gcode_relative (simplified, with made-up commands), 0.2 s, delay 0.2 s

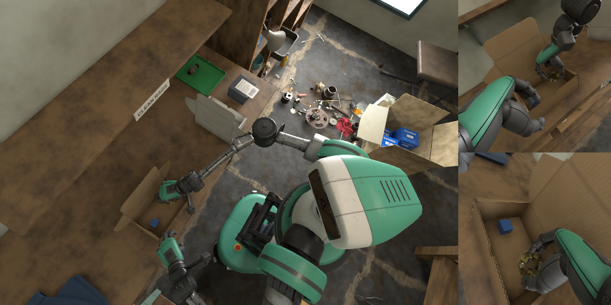R 514 184 879, 0 1 -100, 78 62 1, 48, tips 15 11 124, 24 71 125, 7 79 125, -10 42 56, -22 42 51. L 383 303 961, 7 -30 -95, -95 26 -15, 32, tips 15 -23 124, 23 -70 126, 6 -70 125, -10 -40 66, -21 -39 59. Base. Camera 304 298 1965, 9 -38 -92, -84 -52 13

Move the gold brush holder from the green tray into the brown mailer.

T1 G91 G1 X0.4 Y-0.2 Z-15.4 A0.0 B0.0 C0.0 S33.7
